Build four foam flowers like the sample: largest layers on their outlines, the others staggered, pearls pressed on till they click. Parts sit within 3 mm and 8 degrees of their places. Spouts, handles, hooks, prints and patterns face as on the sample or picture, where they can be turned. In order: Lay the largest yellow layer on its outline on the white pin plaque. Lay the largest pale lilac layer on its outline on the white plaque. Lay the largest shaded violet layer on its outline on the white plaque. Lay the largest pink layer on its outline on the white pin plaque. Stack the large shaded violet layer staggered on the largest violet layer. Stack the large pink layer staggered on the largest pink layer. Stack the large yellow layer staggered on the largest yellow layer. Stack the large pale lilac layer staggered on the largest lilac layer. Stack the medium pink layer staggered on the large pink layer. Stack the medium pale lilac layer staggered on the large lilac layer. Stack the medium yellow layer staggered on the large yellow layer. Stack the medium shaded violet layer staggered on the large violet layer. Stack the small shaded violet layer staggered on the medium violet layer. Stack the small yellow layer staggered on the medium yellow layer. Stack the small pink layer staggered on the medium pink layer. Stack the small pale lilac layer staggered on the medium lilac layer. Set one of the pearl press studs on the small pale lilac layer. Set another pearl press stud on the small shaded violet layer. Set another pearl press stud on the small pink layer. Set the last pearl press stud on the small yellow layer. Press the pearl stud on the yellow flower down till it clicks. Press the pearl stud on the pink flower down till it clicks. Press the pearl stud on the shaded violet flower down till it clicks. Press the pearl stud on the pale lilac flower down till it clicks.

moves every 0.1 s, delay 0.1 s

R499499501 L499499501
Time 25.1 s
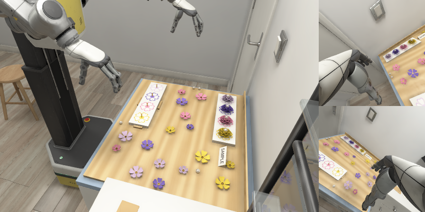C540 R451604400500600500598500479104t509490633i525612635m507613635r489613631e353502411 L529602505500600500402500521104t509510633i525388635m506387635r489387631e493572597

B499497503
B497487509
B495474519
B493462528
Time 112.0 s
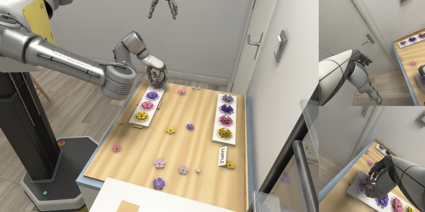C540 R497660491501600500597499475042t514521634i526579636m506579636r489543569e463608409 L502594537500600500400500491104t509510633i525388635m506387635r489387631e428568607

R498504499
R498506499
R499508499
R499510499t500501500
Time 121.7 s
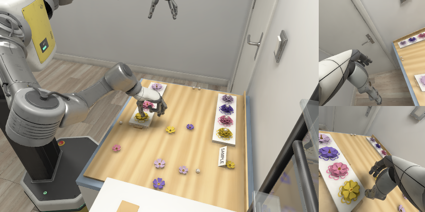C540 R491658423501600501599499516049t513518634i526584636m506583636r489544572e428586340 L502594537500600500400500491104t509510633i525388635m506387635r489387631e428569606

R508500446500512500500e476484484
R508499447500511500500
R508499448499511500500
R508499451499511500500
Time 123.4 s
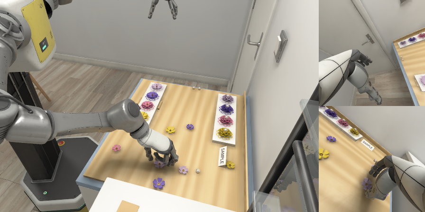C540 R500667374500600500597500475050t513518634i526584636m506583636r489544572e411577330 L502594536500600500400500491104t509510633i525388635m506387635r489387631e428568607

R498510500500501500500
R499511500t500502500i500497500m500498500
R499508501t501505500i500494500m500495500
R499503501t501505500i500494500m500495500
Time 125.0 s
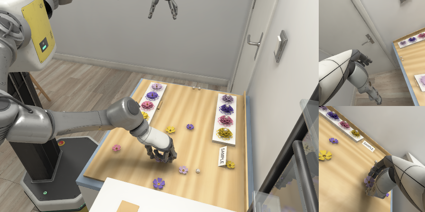C540 R500664377501600500597499477036t514523634i525576636m507575635r489544569e411577330 L502594536500600500400500491104t509510633i525388635m506387635r489387631e428568607

R498485541500494501500e517503508
R498493546500494501500e522509511
R498497549500493500500e526512514
R497499553500492500500
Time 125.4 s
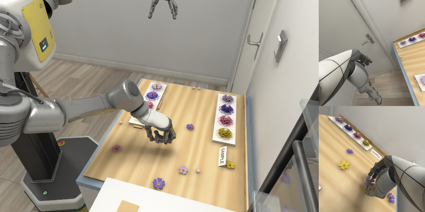C540 R499658393500600500599499486036t514523634i525576636m507575635r489544569e416577333 L502594536500600500400500491104t509510633i525388635m506387635r489387631e428568606

R497498556500492500500
R497498558500492500500t500503500i500498500m499499500
R497499558501492500500
R498499557501492500500e533518530
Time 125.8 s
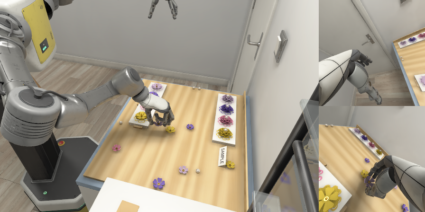C540 R498658416500600500600500497035t514524634i525575636m507575635r489544569e428585340 L502594537500600500400500491104t509510633i525388635m506387635r489387631e428569606

R498499557500492500500t500502499m500499500e533514531
R497499557500492500500t500502499e533514535
R497500557500492500500t500502500e531516537
R497499557500492500500e529515538
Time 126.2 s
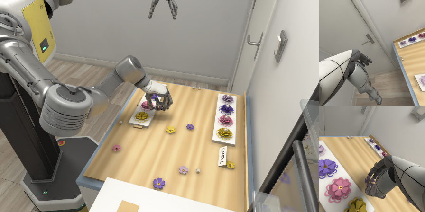C540 R498659443500600500600500510035t514524634i525575636m507575635r489544569e444593356 L502594537500600500400500491104t509510633i525388635m506387635r489387631e428568606

R497499557500492499500e528513541
R497499557500492499500e526511542
R497499556501492500500e524509543
R498499553501493500500e521507542
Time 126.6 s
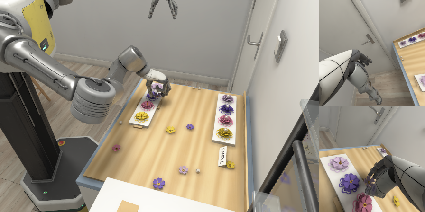C540 R497659466500600500598500521035t514524635i525575636m507575635r489544569e455597373 L502594537500600500400500491104t509510633i525388635m506387635r489387631e428568606

R498499550501493500500
R497499546500494500500
R497500540500494500500
R498501530501495499500
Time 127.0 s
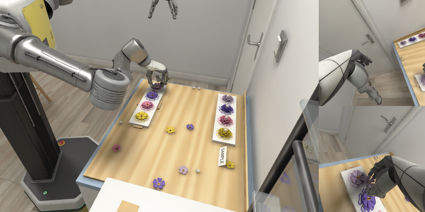C540 R496659485500600499595500530035t514524635i525575636m507575635r489544569e461600389 L502594537500600500400500491104t509510633i525388635m506387635r489387631e428568606

R499503520501497499500
R498503509
hold
hold
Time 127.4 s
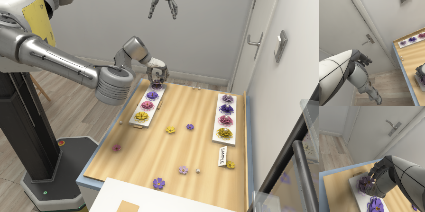C540 R496660491501600500595499532035t514524635i525575636m507575635r489544569e462601394 L502594537500600500400500491104t509510633i525388635m506387635r489387631e428568606

hold
hold
hold
R500500499500499500500
R500502499
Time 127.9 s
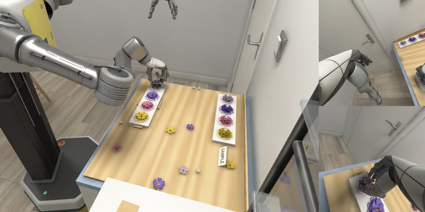C540 R496660491501600500594499533035t514524635i525575636m507575635r489544569e462602393 L502594537500600500400500491104t509510633i525388635m506387635r489387631e428568607

R499504499e500500501
R498505499e500501501
R499506500
R499507500t500502500
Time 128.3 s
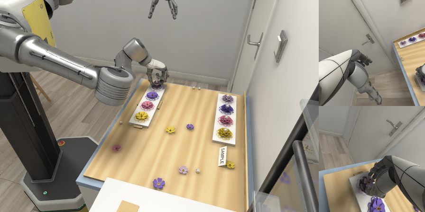C540 R496662491501600500594499533035t514524635i525575636m507575635r489544569e462602394 L502595537500600500400500491104t509510633i525388635m506387635r489387631e428568607

R499504499t500501500i500499500
R499502499t500499500i500501500m500501500
hold
Rt500499500i500502500m500502500
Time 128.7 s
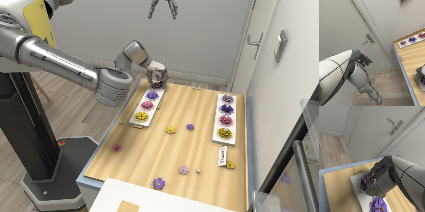C540 R496664491501600500594499533037t514523635i526576636m507575635r489544569e461603394 L502594537500600500400500491104t509510633i525388635m506387635r489387631e428568606

Rt500499500m500502500
Rt500497500i500503500m500503500
Rt499495500i500506500m500505500r500500501
Rt500497500
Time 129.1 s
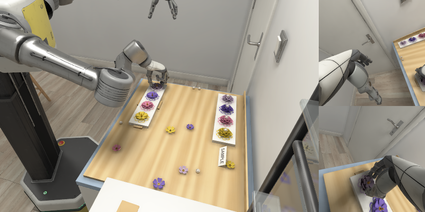C540 R496664491501600500594499533041t514521635i526578636m507578635r489544569e461603394 L502594537500600500400500491104t509510633i525388635m506387635r489387631e428568606

Rt500500499i500502499r500500502
hold
R500495497
R501487492
R502482483500501500500
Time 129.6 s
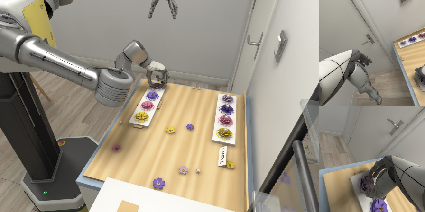C540 R496663491501600500594499533046t514520634i526582635m507581635r489544571e461603394 L502594537500600500400500491104t509510633i525388635m506387635r489387631e428568606

R504486470500502500500
R507492459500503500500t500498500i500502500m500502500e491488466
R509496454500503500500e488488463
R509498451500503500500e485489462
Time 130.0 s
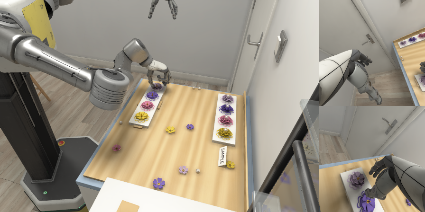C540 R498658480501600500595499531046t514520634i526582635m507582635r489544571e459598384 L502594537500600500400500491104t509510633i525388635m506387635r489387631e428568607

R510499447500503500500e481490460
R510500444500503500500e479489460
R511499443500503500500e477488461
R510500443500504500500e476488464
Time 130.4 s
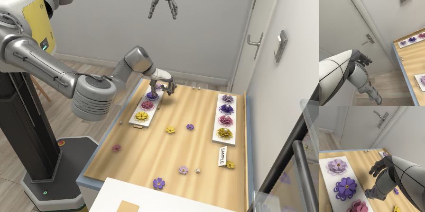C540 R503658459501600500596499527049t513518634i526583635m507583635r489544571e452594367 L502594537500600500400500491104t509510633i525388635m506387635r489387631e428568607

R511499443500504500500e476486467
R510500446500504500500
R510500450500503500500
R508504455500503500500
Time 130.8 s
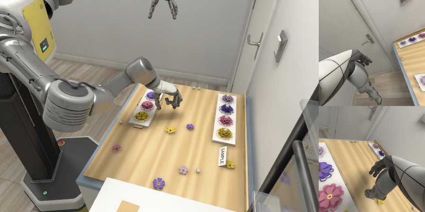C540 R508658433501600501598499521049t513518634i526584635m507583635r489544571e439587350 L502594537500600500400500491104t509510633i525388635m506387635r489387631e428569607

R507510459499503500500
R505515468
R503518481500502500500
R501516492e500506501
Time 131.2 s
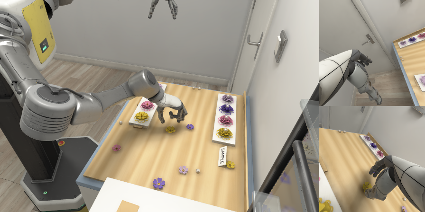C540 R511663418501600500598499518049t513518634i526584635m507583635r489544571e433588345 L502594537500600500400500491104t509510633i525388635m506387635r489387631e428569606

R500508499e503503503
hold
hold
hold
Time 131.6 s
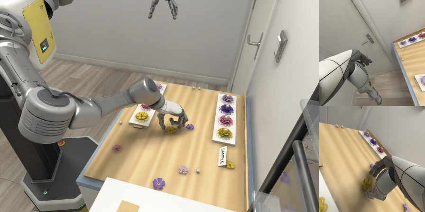C540 R511666417500600500599499517049t513518634i526584635m507583635r489544571e433588345 L502594537500600500400500491104t509510633i525388635m506387635r489387631e428569606

R498503500500503500500
R498506500500505500500
R498510500
R499511500t500502500i500499500m500498500
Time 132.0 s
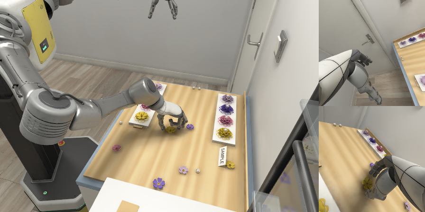C540 R511669417500600500599500513049t513518634i526584635m507583635r489544571e433591346 L502594537500600500400500491104t509510633i525388635m506387635r489387631e428569606

R499508501t501505500i500496500m500495500
R499504501m500495500
Rt501504500i500496500m500495500
Rt500503500i500496500m500495500
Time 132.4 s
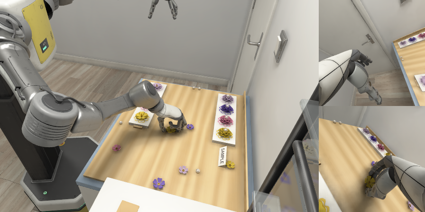C540 R511671417500600500599499513040t514523634i526579635m507578635r489544571e434592346 L502594537500600500400500491104t509510633i525388635m506387635r489387631e428569606

R499500500t500503500i500496500m500495500
R499501500500501500500t500498500i500496500m500499499
Ri500496500
Rt500502500i500501500m500498500
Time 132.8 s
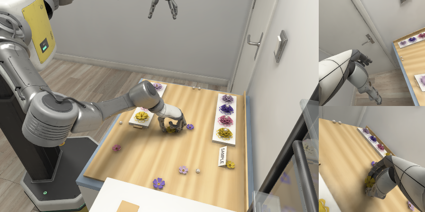C540 R511671417501600500599499512037t514523634i526575635m507576635r489544571e434593346 L502594537500600500400500491104t509510633i525388635m506387635r489387631e428569606

R498499500m500498500r500500499
R497491500r500500498
R496482501500499500500
R489472506500496499500
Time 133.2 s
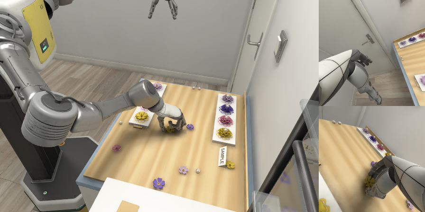C540 R511668417500600500599500512037t514523634i526577635m507576635r489544569e433591345 L502594537500600500400500491104t509510633i525388635m506387635r489387631e428569606

R480470511500494500500i500499500
R470476515500493500500
R464485519500492500500e496491496
R461493521500492500500t500502500
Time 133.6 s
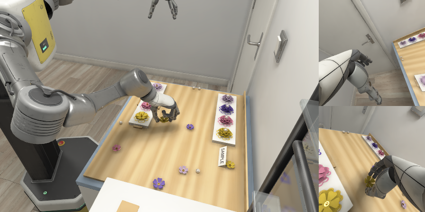C540 R502659421501600500598499520037t514523634i526576635m507576635r489544569e431586343 L502594537500600500400500491104t509510633i525388635m506387635r489387631e428569606

R461497521500492501500
R461500520500493501500
R464501519500493501500
R471502515500494500500m500498500
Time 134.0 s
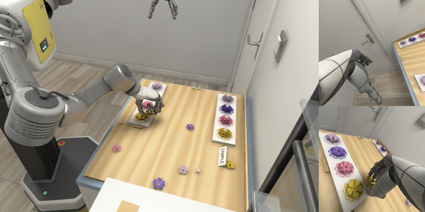C540 R485659431501600500595499532036t514524634i526576635m507576635r489544569e429587341 L502594537500600500400500491104t509510633i525388635m506387635r489387631e428568606

R480504510500496500500
R490503505
R497501502500499501500
hold
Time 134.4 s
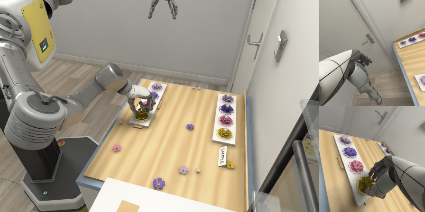C540 R480660433501600500594499535036t514524634i526576635m507575636r489544569e428589341 L502594537500600500400500491104t509510633i525388635m506387635r489387631e428568606

hold
R498500501500499500500
R498502501500498500500
R499505501
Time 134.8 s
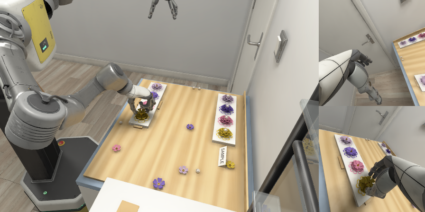C540 R480660433500600500593500536036t514524634i526576635m507575636r489544569e428589341 L502594537500600500400500491104t509510633i525388635m506387635r489387631e428568606

R499506500
R499507500
R499506500
R499504500t500501500m500499500
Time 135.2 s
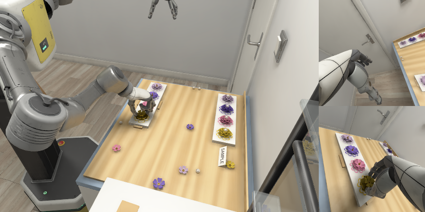C540 R480663433500600500593500537036t514524634i526576635m507575636r489544569e428591342 L502594537500600500400500491104t509510633i525388635m506387635r489387631e428568606

R499502500t500499500m500501500
Ri500501500e502499501
Rt500499500i500502500m500501500
Rt500498500i500502500m500502500
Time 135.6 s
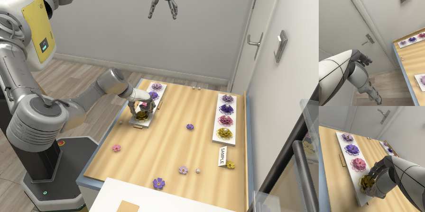C540 R480664433500600500593500537038t514523634i526577635m507576636r489544569e428592342 L502594537500600500400500491104t509510633i525388635m506387635r489387631e428568606

Rt499497500i500504500m500503500
Rt499497500m500504500
Rm500504500r500500501
R499498500r500500502
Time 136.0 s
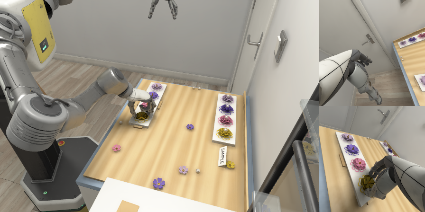C540 R480664433500600500593500537045t513520634i526581635m507581636r489544569e428591342 L502594537500600500400500491104t509510633i525388635m506387635r489387631e428568606

R500490496500501499500
R501483490500503499500
R504484478500507500500
R507490467500510500500i500502500m500501499
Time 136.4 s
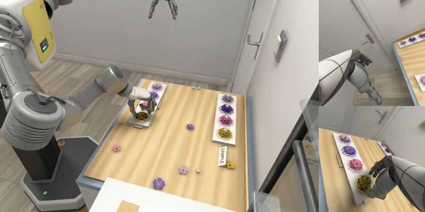C540 R480660431501600500594499534046t513519634i526581635m507582636r489544571e427589340 L502594537500600500400500491104t509510633i525388635m506387635r489387631e428568606

R509494460500512500500t500499499e482481486
R509497457500513500500t500499500i500502500m500501500
R510499453500515500500t500499500
R511500450500516500500m500501500
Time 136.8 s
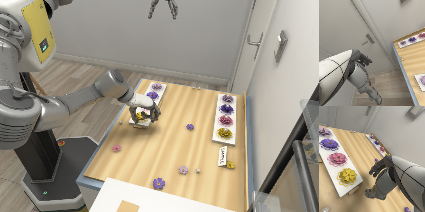C540 R485658411501600500599499514049t513518634i526583635m507583635r489544571e417580333 L502594537500600500400500491104t509510633i525388635m506387635r489387631e428568606

R512499448500516500500
R512498447499516500500
R512499446499517500500e486486493
R512499447499517500500e489487495
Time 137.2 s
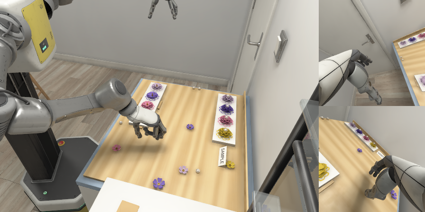C540 R490658392500600500600500494049t513518634i526583635m507584635r489544571e411575330 L502594536500600500400500491104t509510633i525388635m506387635r489387631e428568606

R512499448499517500500e491490496
R512499449499516499500e492494497
R510501453500515499500e494497498
R509503457500514500500e499498500
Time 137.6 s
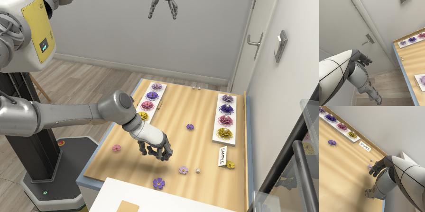C540 R495658368501600500595500469049t513518634i526583635m507584635r489544571e405570328 L502594536500600500400500491104t509510633i525388635m506387635r489387631e428569606

R508507461499513500500
R507513467499512499500
R504518479499509499500
R502517490499507500500
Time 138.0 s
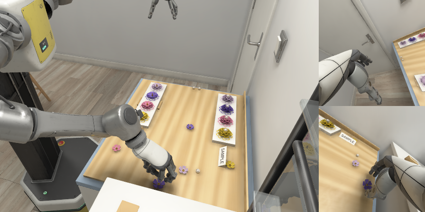C540 R499663355501600500589500454049t513518634i526584635m507584635r489544571e405571328 L502594536500600500400500491104t509510633i525388635m506387635r489387631e428568606

R500510498
hold
hold
hold
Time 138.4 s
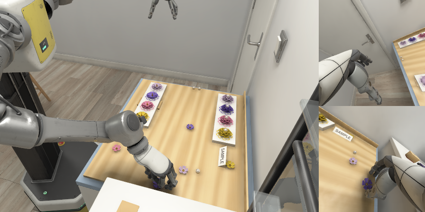C540 R499666354500600500587500450049t513518634i526584635m507584635r489544571e406574328 L502594536500600500400500491104t509510633i525388635m506387635r489387631e428568606

hold
hold
R499503500
R499506500500501500500
R499509500
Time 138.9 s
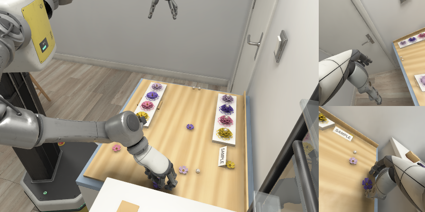C540 R499667353500600499587499450049t513518634i526584635m507584635r489544571e407574328 L502594536500600500400500491104t509510633i525388635m506387635r489387631e428568606

R499510500t500502500i500499500m500499500
R498508501t501505500i500495500m500495500
R499504501t501505500
Rt501505500i500495500m500495500
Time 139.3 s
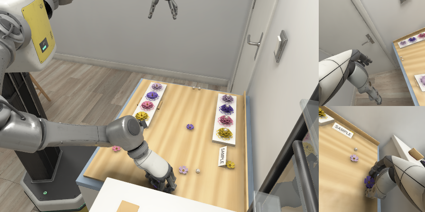C540 R499671353500600500587500450044t514521634i526580635m507581635r489544571e407577329 L502594536500600500400500491104t509510633i525388635m506387635r489387631e428568606

R499501501i500495500m500496500
Rt501505500i500495500m500496500
Rt501505500i500495500m500496500
Rt500501500i499500500m500496500
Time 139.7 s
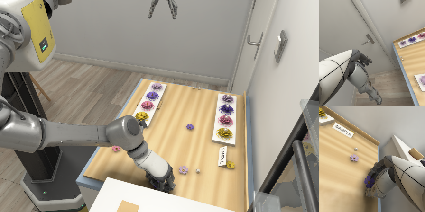C540 R499671353500600500587500450037t514522635i526574636m507574635r489544571e407577329 L502594537500600500400500491104t509510633i525388635m506387635r489387631e428568606

Ri500501500m500495500
R499499501t501504499i500498500m500500499
R499492501m500501500r500500499
R499482504500499499500
R498472512500496499500m500499500r500500498
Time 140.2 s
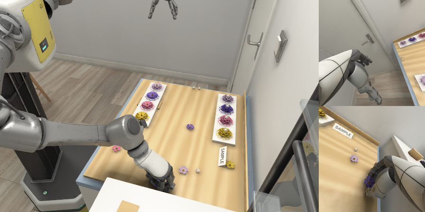C540 R499668354500600500587500450036t514523634i526574636m507575635r489544570e407576328 L502594536500600500400500491104t509510633i525388635m506387635r489387631e428568606

R497469524500493500500
R497475534500491500500
R497485541500490500500
R496494547500490500500e514506505
